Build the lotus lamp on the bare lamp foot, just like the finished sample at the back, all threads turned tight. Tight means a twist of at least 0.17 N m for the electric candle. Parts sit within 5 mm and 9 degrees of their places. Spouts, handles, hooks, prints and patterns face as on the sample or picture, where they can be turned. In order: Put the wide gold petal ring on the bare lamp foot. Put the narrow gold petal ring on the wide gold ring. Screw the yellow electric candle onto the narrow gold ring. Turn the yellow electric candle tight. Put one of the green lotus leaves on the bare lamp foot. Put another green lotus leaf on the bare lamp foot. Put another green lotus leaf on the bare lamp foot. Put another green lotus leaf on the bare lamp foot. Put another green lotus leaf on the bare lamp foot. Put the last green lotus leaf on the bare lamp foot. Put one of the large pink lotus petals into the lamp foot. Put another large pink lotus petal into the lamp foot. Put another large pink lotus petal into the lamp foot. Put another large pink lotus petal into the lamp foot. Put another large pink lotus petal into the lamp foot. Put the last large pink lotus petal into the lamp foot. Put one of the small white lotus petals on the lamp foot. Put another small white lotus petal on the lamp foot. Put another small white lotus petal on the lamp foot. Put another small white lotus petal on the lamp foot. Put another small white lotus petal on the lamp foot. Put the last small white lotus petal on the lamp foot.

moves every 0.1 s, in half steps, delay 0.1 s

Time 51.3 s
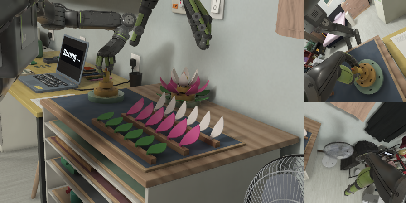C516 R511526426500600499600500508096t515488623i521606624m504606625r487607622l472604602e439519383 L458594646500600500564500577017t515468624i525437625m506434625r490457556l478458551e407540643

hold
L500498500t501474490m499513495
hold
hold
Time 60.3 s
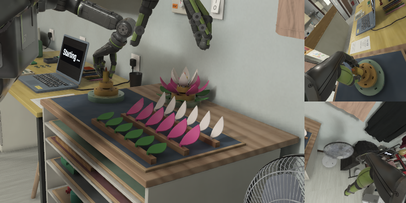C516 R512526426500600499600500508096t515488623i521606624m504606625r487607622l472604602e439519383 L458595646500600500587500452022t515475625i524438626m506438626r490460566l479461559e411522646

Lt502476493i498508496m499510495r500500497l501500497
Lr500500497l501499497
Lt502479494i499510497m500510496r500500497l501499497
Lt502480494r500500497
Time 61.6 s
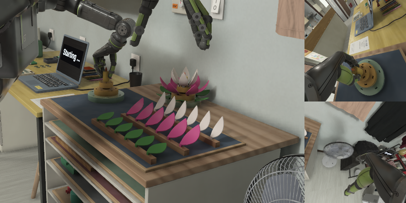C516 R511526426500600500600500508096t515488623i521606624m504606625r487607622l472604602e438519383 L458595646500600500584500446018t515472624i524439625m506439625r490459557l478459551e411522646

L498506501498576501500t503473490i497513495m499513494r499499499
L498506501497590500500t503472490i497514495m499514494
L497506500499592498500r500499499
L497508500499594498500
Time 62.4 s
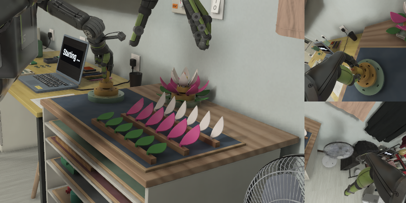C516 R511526426500600500600500508096t515488623i521606624m504606625r487607622l472604602e438519383 L459595646500600500472500404018t515472624i523438625m505440625r490457556l478458551e386518644

L496508498500594500500
L496506498500596500500
L496508498498596501500
L500502497496592498500
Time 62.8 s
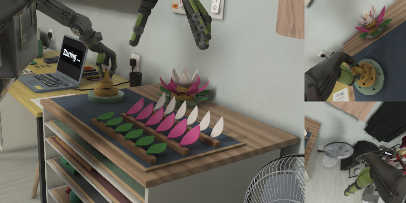C516 R511526426500600500600500508096t515488623i521606624m504606625r487607622l472604602e438519383 L459595646500600500416500446018t515471624i523438625m505439625r490457556l478458551e371511639

L518486501500578490500
L500504500502546499500
L494508499501518502500t502471489i498513495m500511495
L492506499500504503500
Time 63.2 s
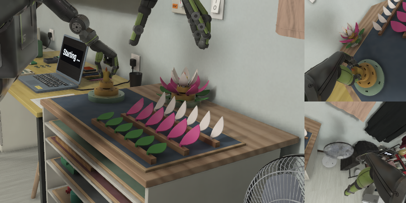C516 R511526426500600499600500508096t515488623i521606624m504606625r487607622l472604602e439519383 L459595646501600500401501489018t516472624i523439625m505440625r490457556l478458551e378497639

L494506499
hold
hold
L497502500t500480494i499510497m500509496
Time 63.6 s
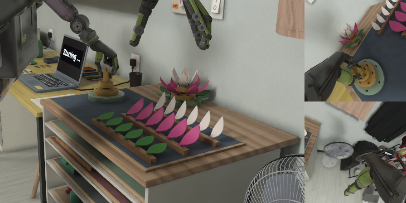C516 R511526426500600499600500508096t515488623i521606624m504606625r487607622l472604602e438519383 L459595646501600500401501490018t515471624i523438625m505439625r490457556l478458551e379495639

L497506500500498503500t500494499i500503499m500503499
L494506499501494502500t500501500i500499500m500499500
L493506498498490501500t500503500i499496500m500497500
L494506499498478501500t500505500i499495500m500494500r500500501
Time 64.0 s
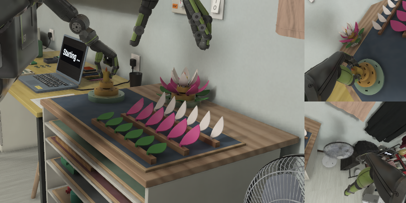C516 R511526426500600500600500508096t515488623i521606624m504606625r487607622l472604602e438519383 L459595646500600500401501487021t515473624i524436626m505437626r490457556l478458551e378496639

L494504499500464503500t500509500i500490500m500489500r500502503l500500503
L497498500501444502500t500505500i500491499m501489499r500502506l501502505
L500494500501426502500i500495500m501494500r500501504l500501503
L503492500502414499500i500499500m501500500l501502505
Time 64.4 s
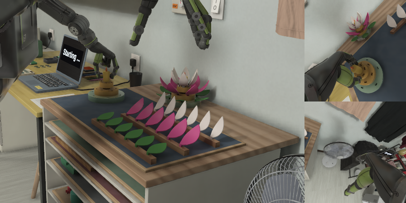C516 R511526426500600499600500508096t515488623i521606624m504606625r487607622l472604602e439519383 L458596646499600500411499454039t515480624i524426625m506425625r490459560l478460555e372505639

L502494499502402499500i500502500r500500502
L502496499501394502500
L500498500501390502500i500501500r500500502l500500502
L500498500501388502500r500500502
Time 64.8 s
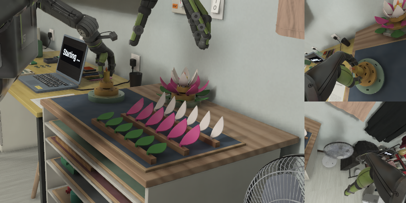C516 R511526426500600499600500508096t515488623i521606624m504606625r487607622l472604602e438519383 L458595646500600499466499406038t515480624i523427625m506427625r490459563l479461559e379514643

L499500498501388504500r500500502
L499500498501390504500r500500502
L499500498500390503500
L498498497500394503500
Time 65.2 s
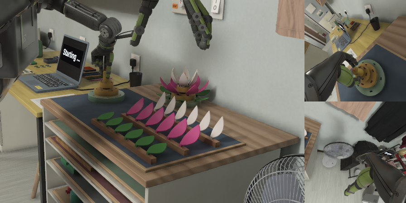C516 R512526426500600499600500508096t515488623i521606624m504606625r487607622l472604602e439519383 L458595646500600500548500412038t515480624i523427625m506427625r490459565l478461560e400521646

L499498496500416503500
L498500497500444500500
L497500500500472500500
L497498500
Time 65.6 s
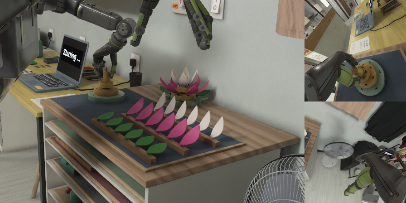C516 R512526426500600499600500508096t515488623i521606624m504606625r487607622l472604602e438519383 L458595646499600500587501451038t515480624i523427625m506427625r490459566l479461560e410524646

L499498498
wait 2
Lt500499500m500501500
Lt500495500i500504500m500505500
Lm500505500
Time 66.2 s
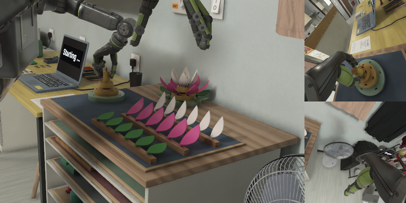C516 R512526426500600499600500508096t515488623i521606624m504606625r487607622l472604602e438519383 L459595646499600500588501452037t515479624i523427625m506427625r490459566l479461560e411524646

Lt500496500i500504500m500505500
Lt500496500i500504500m500505500
Lt500496500i500504500m500505500
Lt500501500i500504500m500505500
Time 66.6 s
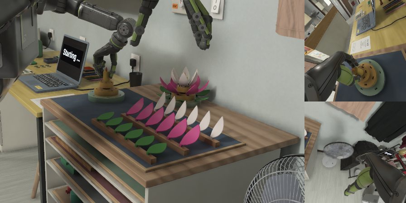C516 R512526426500600499600500508096t515488623i521606624m504606625r487607622l472604602e438519383 L459595646499600499588501452027t515475624i523432625m506433625r490459566l479461560e411524646

Li500504500m500505500
Li500504500m500505500
Li500505500m500501500
Li500505500
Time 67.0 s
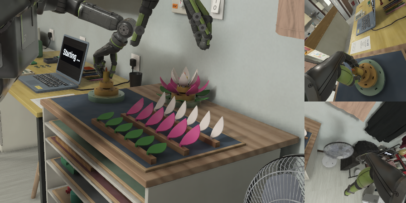C516 R512526426500600499600500508096t515488623i521606624m504606625r487607622l472604602e439519383 L458595646499600500588501452023t515476624i524437625m506439626r490459566l479461560e411524646

Lt500497500i500501500m500502499
Lt501486497i499505498m500508497r500500499l500500498
Lt502476493i498510496m499512495r500500497l501500497
Lt502476492i498512495m499512494
Lt502481495i498509497m499510496r500500497l501499497
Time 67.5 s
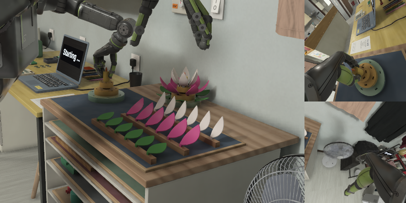C516 R512526426500600499600500508096t515488623i521606624m504606625r487607622l472604602e439519383 L458595646499600499588501452018t515473624i524439625m506440625r490459564l479461558e411524646

Lr500500497
Ll500500498
Lr500500497l500500498
hold
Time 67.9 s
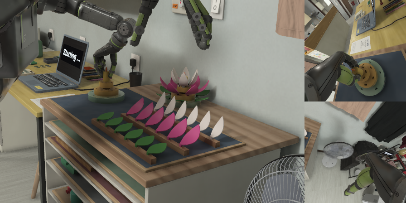C516 R512526426500600499600500508096t515488623i521606624m504606625r487607622l472604602e438519383 L458595646499600499588501452018t515473624i523439625m505441625r490459560l479460554e411524646

Lr500499497l500499498
hold
L497500500
L497502500500502500500t501482494r500499498l500499498
L497504500500516500500
L497506500500534500500t501479493i499511496m500511495
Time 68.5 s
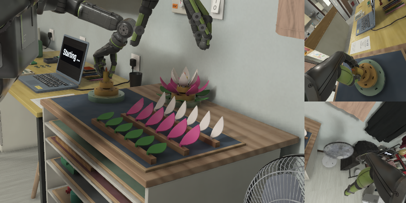C516 R512526426500600499600500508096t515488623i521606624m504606625r487607622l472604602e438519383 L458595646499600500586501450018t515473624i523439625m505441625r490458557l478459551e411524646

L497506500499556498500t501476492i499512495m500512494r499499499
L497506500499580498500t502473491i498514495m500513494
L497506500497592500500i498513495
L499506498498594501500
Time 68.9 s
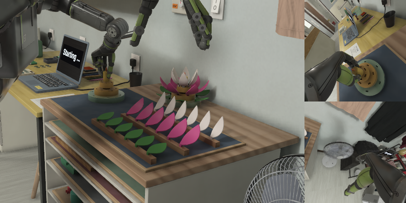C516 R511526426500600500600500508096t515488623i521606624m504606625r487607622l472604602e439519383 L459595646500600500553500415018t515473624i524440625m506441625r490457556l478458551e405522646

L498506497500594500500t501473491
L498506497497596500500
L498508497497596500500
L496508495498596501500
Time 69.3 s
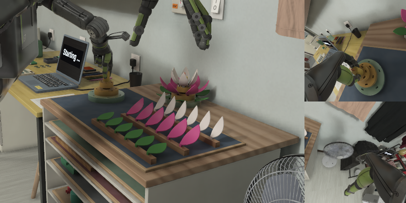C516 R511526426500600499600500508096t515488623i521606624m504606625r487607622l472604602e439519383 L459595646500600500485500401018t515473624i524440625m506441625r490457556l478458551e390517645

L496508495498596501500
L495508496497596500500
L495508496497596500500
L495508496498590501500
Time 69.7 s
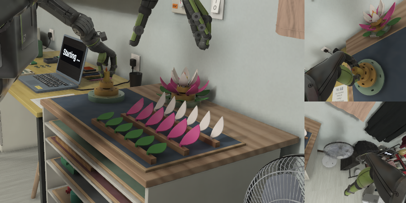C516 R511526426500600500600500508096t515488623i521606624m504606625r487607622l472604602e438519383 L459595646500600500423500436018t515472624i524439625m506440625r490457556l478458551e376508641

L493508498498574501500
L493508498498554501500
L494506499498528501500
hold
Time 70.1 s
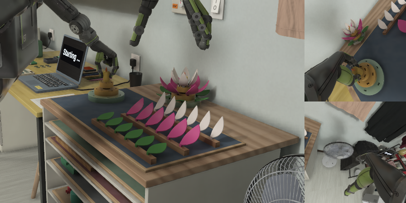C516 R511526426500600499600500508096t515488623i521606624m504606625r487607622l472604602e438519383 L459595646500600500402500480018t514472624i524439625m506440625r490457556l478458551e379496639

hold
L497500500500500500500t503476492
L497502500t501488497i499506498m500507497
L494506499498498501500t500501500i500499500m500499500
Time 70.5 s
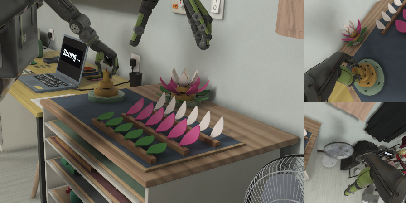C516 R511526426500600499600500508096t515488623i521606624m504606625r487607622l472604602e438519383 L459595646500600500402500481018t514472624i524439625m506440625r490457556l478458551e380495639

L493506498500494503500t500502500i500497500m500497500
L494506499500490503500t500504500i500496500m500496500
L494504499500476500500t500509500i500491500m500489500r500502502l500501502
L494502499500456500500t500505500i499490500m500488500r500501503l500501503
